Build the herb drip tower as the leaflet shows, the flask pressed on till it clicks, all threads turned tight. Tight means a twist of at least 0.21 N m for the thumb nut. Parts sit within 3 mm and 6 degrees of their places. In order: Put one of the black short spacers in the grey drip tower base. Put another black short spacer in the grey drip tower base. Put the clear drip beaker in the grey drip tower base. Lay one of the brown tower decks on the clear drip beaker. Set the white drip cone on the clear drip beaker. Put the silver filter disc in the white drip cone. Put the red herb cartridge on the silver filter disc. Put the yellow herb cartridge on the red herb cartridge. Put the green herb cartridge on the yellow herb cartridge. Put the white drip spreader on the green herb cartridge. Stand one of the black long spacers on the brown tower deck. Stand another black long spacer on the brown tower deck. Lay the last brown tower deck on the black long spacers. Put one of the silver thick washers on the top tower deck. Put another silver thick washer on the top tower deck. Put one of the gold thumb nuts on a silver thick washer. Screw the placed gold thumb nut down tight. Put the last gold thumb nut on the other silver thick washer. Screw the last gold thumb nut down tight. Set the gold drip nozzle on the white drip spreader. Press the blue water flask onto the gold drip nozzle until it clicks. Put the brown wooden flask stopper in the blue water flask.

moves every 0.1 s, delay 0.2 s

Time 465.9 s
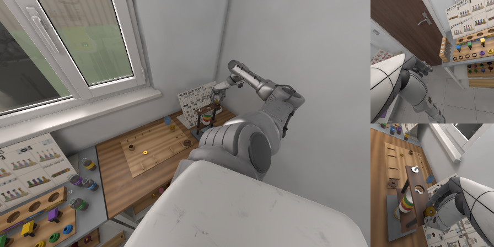C544 R559622431502600499406502534019t516532634i526567635m507568635r489544566e599568341 L359598151500600500591500459104t509510633i525388635m506387635r489387631e438603101 E434544

R500499498502555501500t501512497m500494497r500501497e511531468
R500499498502554500500t501511497
R499499498502554500500e496526490
R499499498501555500500t501511497r500501498
R499499499501555500500
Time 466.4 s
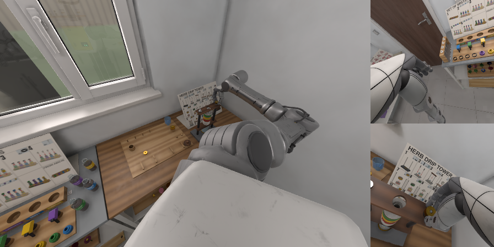C544 R559622431500600499473501596019t516533634i527568635m507569635r489545562e603583328 L360599151500600500591500459104t509510633i525388635m506387635r489387631e438603101 E434544

R500499499501555499500t501510497i498492498r499501498
R500498499500555499500e472511529
R500498499500555499500
R500498499500551499500t501507498i499495498m499495498e465507535
R500498499500534499500t500503500i500499500m500499500
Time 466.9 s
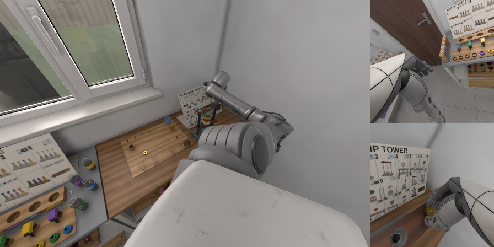C544 R559622431499600500564500577019t516532634i527567636m507569635r488546560e591593338 L360599151500600500591500459104t509510633i525388635m506387635r489387631e439603101 E434544

R500498499499515499500t500501500i500501500m500501500
R501498498499501499500t500500499i500501500
R501498498500490499500t500500499i500501500m500501500
R501499499500472500500t500499500i500501500m500501500
R501499499500456500500t499497500i500504500m500504500
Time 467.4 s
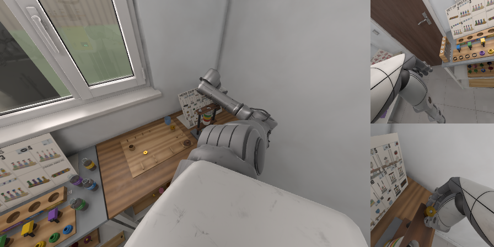C544 R559622430500600500581500559023t515531634i527569636m507571635r488546560e586594343 L360598151500600500591500459104t509510633i525388635m506387635r489387631e439603101 E434544

R502499498500448500500t499496501e536483468
R501498498500447501500t500497500m500502500r500500501
R501498499501447501500t500499500i499502500r501498505
R501499500501446501500i499501500m500499500r501497507
R502499500501446501500r501498507
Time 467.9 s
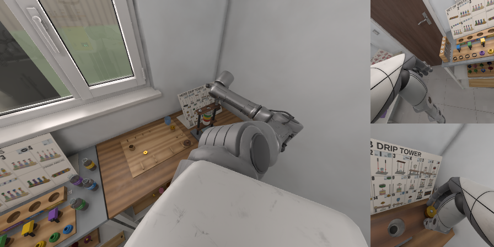C544 R559622431501600499499501600031t515527634i526574636m507574635r489544563e601585330 L360599151500600500591500459104t509510633i525388635m506387635r489387631e438603101 E434544

R501498500500447502500r500500506
R502498500500447502500e497487512
R501498500500447502500e485503521
R499498500500446502500r500500501
R499498500500446501500
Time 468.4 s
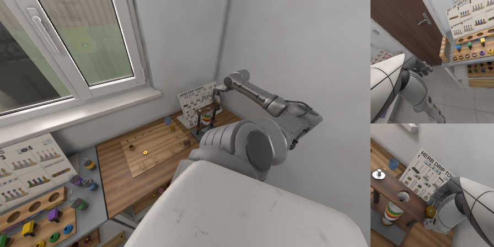C544 R559622431501600500425501566030t515527634i526574636m507573635r489544571e603576333 L359599151500600500591500459104t509510633i525388635m506387635r489387631e438603101 E434544

R499498500500446501500
R499498499499446501500t500502500i500497500m500498500e460481548
R499498499499446500500t501505500i500494500m500495500
R499497499499450499500i500494500m500495500
R499497499499465499500t500499500i500493500m500495500e463484531
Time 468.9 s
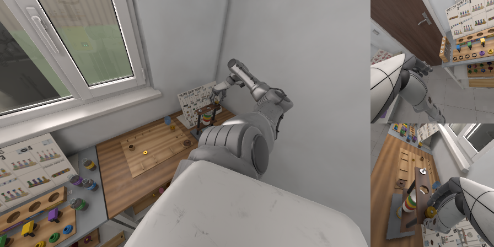C544 R559623431500600501405500468024t515530634i526570636m507570635r489544571e586570354 L360599151500600500591500459104t509510633i525388635m506387635r489387631e438603101 E434544

R500496498499482500500t500499500i500493500m500495500
R502497498499495500500t500504499i499497499m500499499e493490505
R502498498500506499500t501510498i499497498m500499499r500500498
R501499498500526499500t502514497i498496498m500497498r500500497
R501499498500544500500t501512497i499494498m500495498r500500497
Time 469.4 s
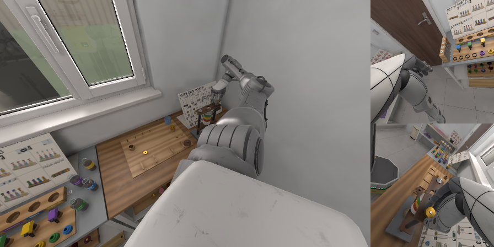C544 R559622430501600500412501453021t515531634i526567636m507568635r489544570e578564361 L360598151500600500591500459104t509510633i525388635m506387635r489387631e439603100 E434544

R502497498500553501500t501512497r500500497
R501497498501555501500t501512497i499493498r500500497
R500498498501555501500t501511497m499495498r500500497e540514451
R500498497501555501500t501511497r500501497e529528454
R501498498501555501500e518536460
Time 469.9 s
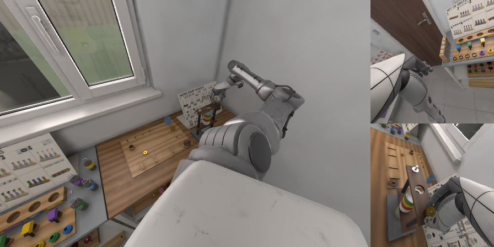C544 R559622431502600499409502542019t515532634i526567636m506567635r489544565e599568341 L359598151500600500591500459104t509510633i525388635m506387635r489387631e438603101 E434544

R500498498502556501500t501511498m500494498r500501497e511531468
R500498498502555501500t501510498
R500498498502555500500t500510498r500501498e496527489
R499498498501555500500t500510497
R499498498501555500500t500509497r500501499
